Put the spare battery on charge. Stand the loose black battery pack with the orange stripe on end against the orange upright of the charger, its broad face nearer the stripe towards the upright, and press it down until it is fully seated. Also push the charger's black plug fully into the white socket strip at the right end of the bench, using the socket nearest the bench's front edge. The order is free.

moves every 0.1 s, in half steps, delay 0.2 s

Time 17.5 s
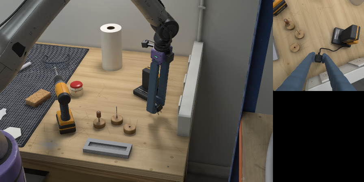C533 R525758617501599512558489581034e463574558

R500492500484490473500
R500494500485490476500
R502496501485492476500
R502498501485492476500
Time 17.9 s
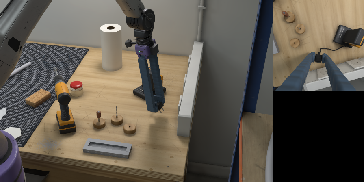C533 R526757617522598501548488587034e452571566

R502498501485492476500
R502498501486490474500
R504498502484490473500
R503500503483490470500
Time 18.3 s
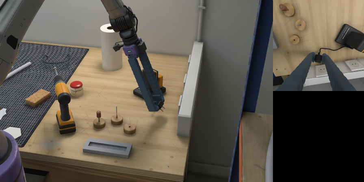C533 R527757618539592493541489591034e444573575

R504502506482490468500
R504504506482488468500
R504502506482488468500
R506502505483488466500
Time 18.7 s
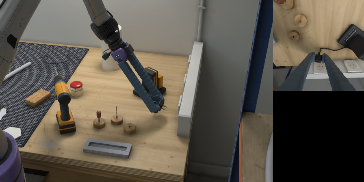C533 R527758619559580487531493595034e436581588

R509504504485488469500
R513506501487492476500
R514504498491496485500
R507500499497498492500
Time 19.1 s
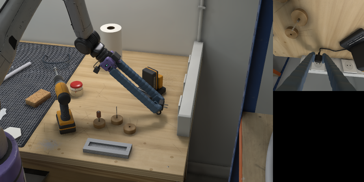C533 R529760621576563484522498598034e431594601

hold
R497496497
hold
hold
